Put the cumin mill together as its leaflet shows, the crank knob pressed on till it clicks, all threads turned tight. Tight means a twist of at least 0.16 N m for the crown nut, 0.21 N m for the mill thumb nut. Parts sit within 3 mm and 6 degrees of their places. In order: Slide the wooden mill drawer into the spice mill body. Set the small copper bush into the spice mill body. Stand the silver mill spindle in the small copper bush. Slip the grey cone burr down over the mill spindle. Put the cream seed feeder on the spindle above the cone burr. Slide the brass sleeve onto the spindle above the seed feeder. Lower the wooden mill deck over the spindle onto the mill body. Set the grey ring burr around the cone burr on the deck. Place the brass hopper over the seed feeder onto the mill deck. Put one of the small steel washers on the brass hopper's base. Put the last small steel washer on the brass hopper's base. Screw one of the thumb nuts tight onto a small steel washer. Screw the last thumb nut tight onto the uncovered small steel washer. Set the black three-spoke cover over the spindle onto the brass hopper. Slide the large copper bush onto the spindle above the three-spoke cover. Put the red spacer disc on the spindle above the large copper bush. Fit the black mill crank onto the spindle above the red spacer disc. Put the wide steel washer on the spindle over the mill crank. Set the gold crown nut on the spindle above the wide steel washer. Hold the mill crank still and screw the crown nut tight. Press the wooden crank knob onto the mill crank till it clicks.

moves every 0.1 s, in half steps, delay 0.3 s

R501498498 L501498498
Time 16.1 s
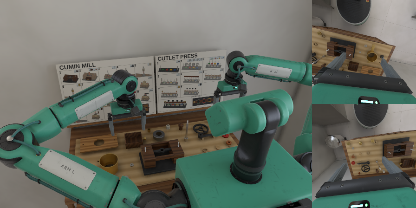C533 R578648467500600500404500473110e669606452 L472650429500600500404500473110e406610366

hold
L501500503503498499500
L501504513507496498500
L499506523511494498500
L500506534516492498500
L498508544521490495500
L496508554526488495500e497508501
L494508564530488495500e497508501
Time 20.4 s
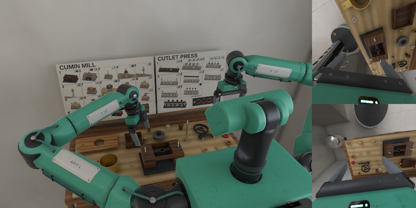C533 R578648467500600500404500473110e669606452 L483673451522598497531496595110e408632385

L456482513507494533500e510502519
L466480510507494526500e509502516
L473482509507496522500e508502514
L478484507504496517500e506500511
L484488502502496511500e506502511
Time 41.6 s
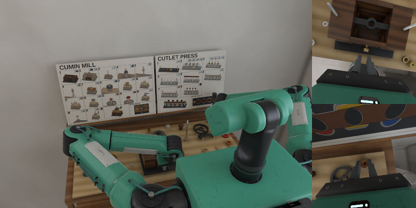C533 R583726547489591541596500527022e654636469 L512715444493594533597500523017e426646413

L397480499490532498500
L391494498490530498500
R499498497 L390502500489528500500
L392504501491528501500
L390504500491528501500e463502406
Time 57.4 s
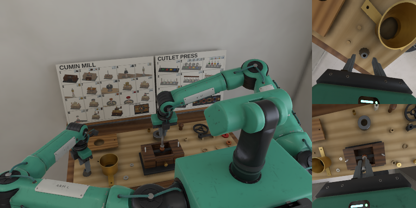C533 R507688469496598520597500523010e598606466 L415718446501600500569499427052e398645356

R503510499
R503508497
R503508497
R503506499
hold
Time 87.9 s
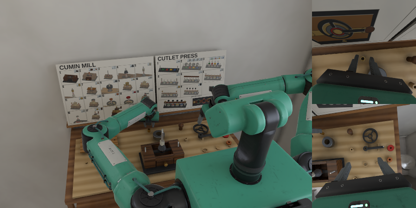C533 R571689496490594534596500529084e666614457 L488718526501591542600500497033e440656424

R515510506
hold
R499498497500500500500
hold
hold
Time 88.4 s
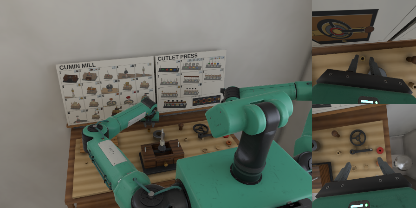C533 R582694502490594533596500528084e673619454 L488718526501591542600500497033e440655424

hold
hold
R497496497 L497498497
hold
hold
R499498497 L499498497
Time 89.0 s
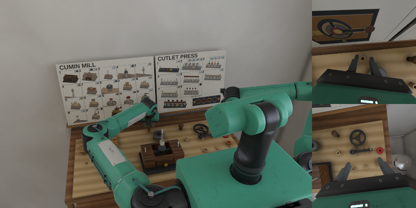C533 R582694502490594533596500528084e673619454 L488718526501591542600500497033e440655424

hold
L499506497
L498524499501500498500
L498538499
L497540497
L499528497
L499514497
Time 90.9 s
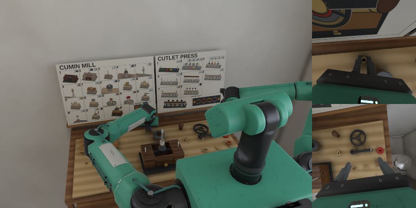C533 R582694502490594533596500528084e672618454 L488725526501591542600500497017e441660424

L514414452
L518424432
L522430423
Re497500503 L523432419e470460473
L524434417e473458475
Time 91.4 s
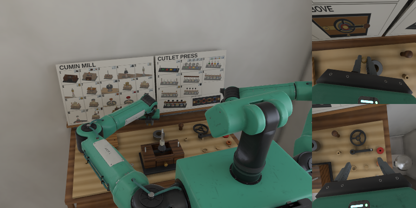C533 R582694502490594533596500528084e672618454 L490708519501590543600500497017e436652421

L524434417
L526436418
L526434418
L524434417
L524434415
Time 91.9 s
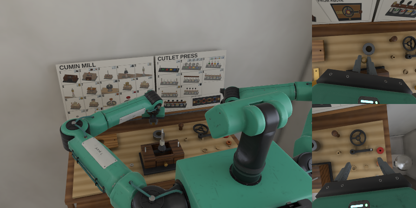C533 R582694502490594533596500528084e672619454 L497689496502590543600500497017e426640412

L526436418
L525438420e495462485
L523452425e495464485
L519472434e497478490
L513500460
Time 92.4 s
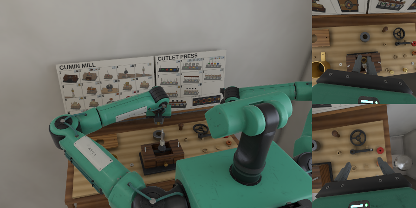C533 R582694502490594533596500528084e672619454 L503674476502590543600499497017e422632407

L506516485500500500500
L501518498
hold
hold
hold
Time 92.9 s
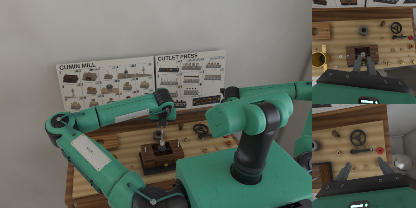C533 R582694502490594533596500528084e672618454 L506672466502591542600500497017e421629405

hold
hold
L499500502
L500502506
L501502509
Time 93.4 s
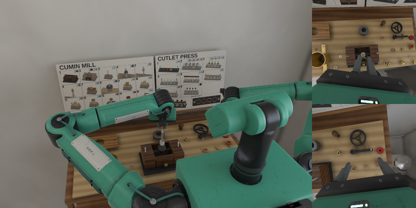C533 R582694502490594533596500528084e672618454 L506672466502590543600500497017e421629405

L501502509
L501500509
L501500509
L500504504
L500508500
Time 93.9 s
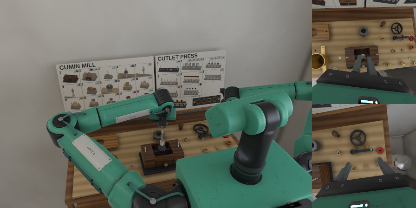C533 R582694502490594533596500528084e672618454 L506673468502591542600500497017e422629406

L499510497
L499510497
L499510497
L499510497
L499510497
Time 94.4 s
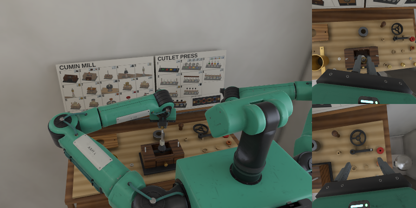C533 R582694502490594533596500528084e672618454 L506675470502590543600499497017e422631407

L499510497
L501510498
L501510496
L501510496
L499510497
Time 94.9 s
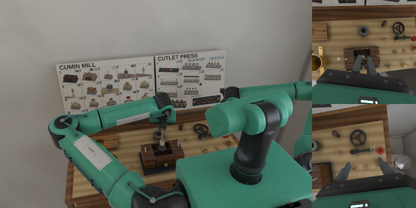C533 R582694502490594533596500528084e672618454 L506678470502591542600500497017e422632407

L499510497
L499510497
L499506497
hold
hold
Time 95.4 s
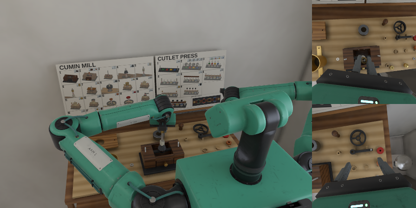C533 R582694502490594533596500528084e672618454 L506681470502591542600500497017e422634407

L501516498
L501534498
L501542498
L499538497e501516503
L499526497
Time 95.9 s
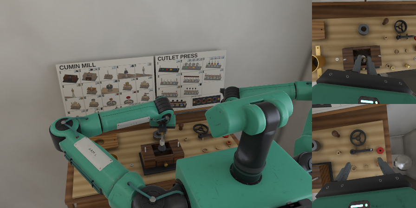C533 R582694502490594533596500528084e672618454 L507685470502591542600500497017e422636407

L499518497
L501514498
L501512498
L499506497
L499502497
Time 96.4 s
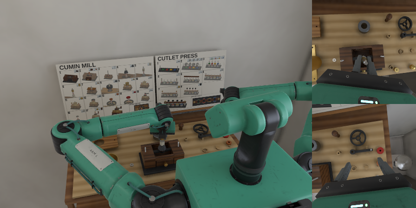C533 R582694502490594533596500528084e672618454 L506692470502591542600500497017e422639408

hold
hold
L501498498500500500512
hold
hold
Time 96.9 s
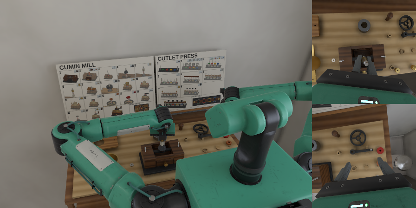C533 R582694502490594533596500528084e672618454 L507694470502591542600500497017e422640408

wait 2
L499498497
L500494496
L500480489
L499460485
L498434489502498501500
L497414497502496501500
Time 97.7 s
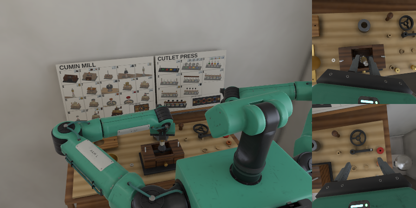C533 R582694502490594533596500528084e672618454 L507693469502591542600500497029e422639408

L488406504502492501500e501450492
L472416511502490501500e494454483
L444456523502490501500
L420504533502492501540
L410538538503492499540
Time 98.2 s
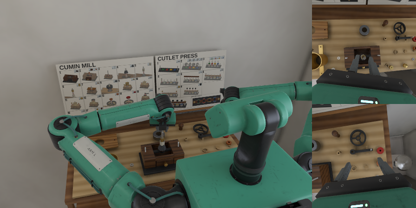C533 R582694502490594533596500528084e672618454 L505674469500590544600500501029e421629405

L413550535504494500540
L416554534504494501527
L419554533504494501500
L419554533502492501500
L418554535502492501500e483524476
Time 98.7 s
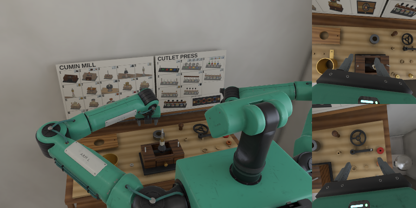C533 R581694502490594533596500528084e672618454 L484678478497589546600500508083e413636395

L418552535502494501500
L418552535504494501500
L418554535504492500500
L418554535504492500500
L420554533502494501500
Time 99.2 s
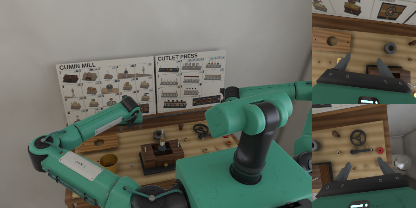C533 R582694502490594533596500528084e672618454 L462693488493588546599500514083e409643389

L423554532502494501500
L433554528504494501500
L447552520504494501500
L472542513
L492530503e505510508
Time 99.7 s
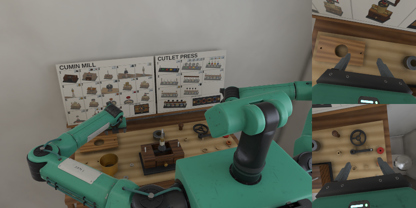C533 R581694502490594533596500528084e672618454 L441708498490587548598500521083e408651388

L503514499e503502508
hold
L501498498
hold
Re493490506 L501502498e507494505
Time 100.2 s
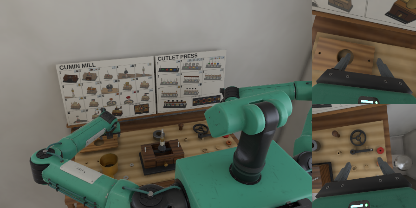C533 R582694502490594533596500528084e672619454 L435717500489587548597500523083e408654388

L501512498
L501524498
L499530497500498500500
L501520498
L501510498
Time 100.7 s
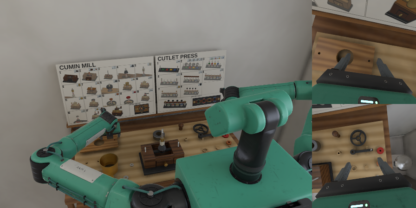C533 R582694502490594533596500528084e672618455 L435718500489587549597500523083e409654389

hold
hold
L501498496500500500460
L501498498500500500460
L501498498500500500460
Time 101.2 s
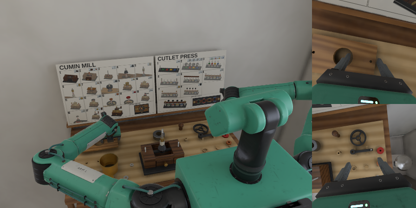C533 R581694502490594533596500528084e672618455 L435723500489587549597500523083e409655389

L501498498500500500490
L501498498500500500490
L501498498500500500490
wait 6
L503498499
hold
hold
hold
L501480498
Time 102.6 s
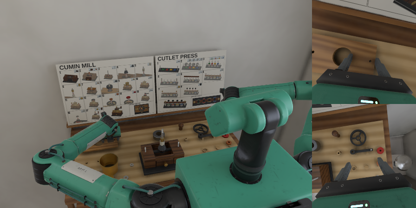C533 R581694502490594533596500528084e672618455 L435723500489587549597500523070e409655389

L501458498
L501428498
L503410497
L505396498e497456501
L513396494e501452503
L532400489
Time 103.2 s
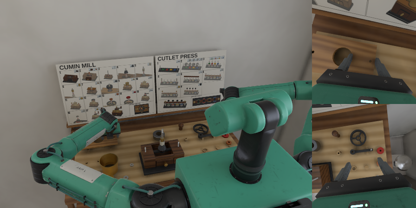C533 R581694502490594533596500528084e672618455 L435715500489587548597499523070e408652388

L554412482
L573428477
L586446473
L595460470
L597462471
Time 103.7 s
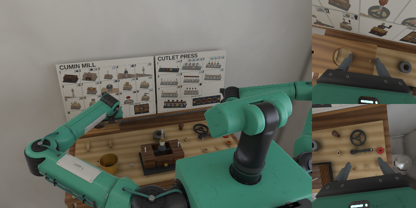C533 R581694502490594533596500528084e672618454 L442690498489587549597499524070e408641388

L598464469
L596464469e526472538
L596464469
L596466469
L596468469
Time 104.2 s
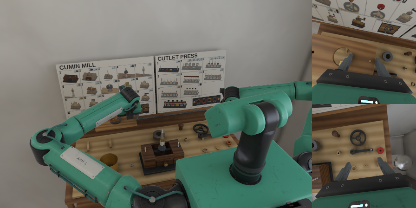C533 R582694502490594533596500528084e672618454 L469678490489587549597499524070e414634396

L596464469502500501500
L596464469e549470549
L596464469e556464550
L596466469
L596472469
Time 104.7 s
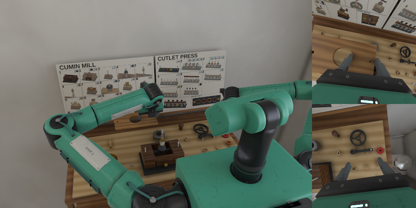C533 R582694502490594533596500528084e672617455 L494669482489586549597499524070e424627407

L584498471
L567528477
L537552487500500500500
L514566492
L500568496e501534509
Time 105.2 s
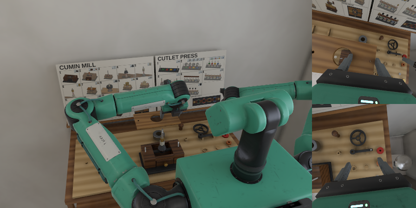C533 R582694502490594533596500528084e672617455 L519665474489587549597500524070e438622419

L497568497e500530506
L499564497e500532506
L500560496e502536507
L500548496
L499534497
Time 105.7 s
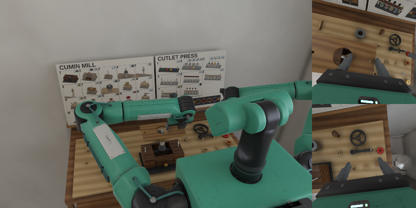C533 R582694502490594533596500528084e672618455 L522680474489587549597499524070e440628422

L499516497
hold
hold
hold
hold
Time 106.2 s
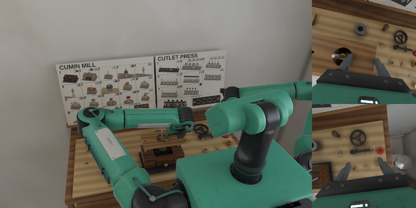C533 R582694502490594533596500528084e672618454 L522692474489587549597499524070e440635423

L497498497
hold
L497498497
hold
hold
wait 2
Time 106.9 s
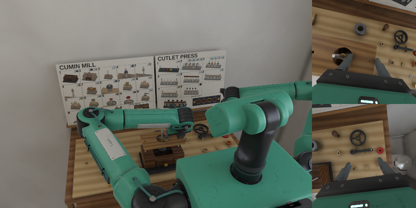C533 R582694502490594533596500528084e672618454 L522692474489587549597499524070e439635423

L500500496
L500504496499502502500
L499508497
L499510497
L499510497
L499508497
L499508497
L499510497
